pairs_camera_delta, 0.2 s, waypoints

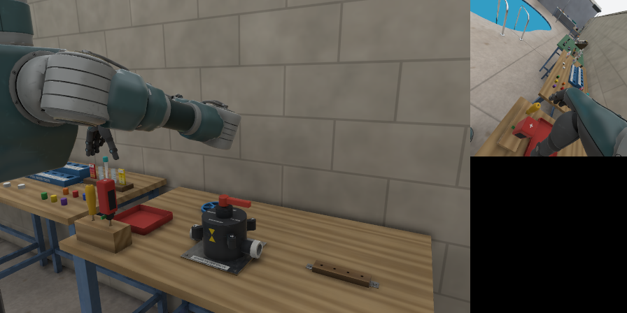R -409 -8 994, 1 97 24, -87 -11 47, 96, tips 15 -12 123, 21 105 124, 4 106 125, -13 106 122, -28 104 102. Base. Camera 538, -1 -97 -24

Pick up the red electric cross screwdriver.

position x=+0 y=+14 z=+3 grip=-15 thumb thumb_x=+0 thumb_y=+12 thumb_z=+1 index index_x=+0 index_y=-12 index_z=+1 middle middle_x=+0 middle_y=-12 middle_z=+0 ring ring_x=+0 ring_y=-12 ring_z=+0 little little_x=+0 little_y=-8 little_z=+4
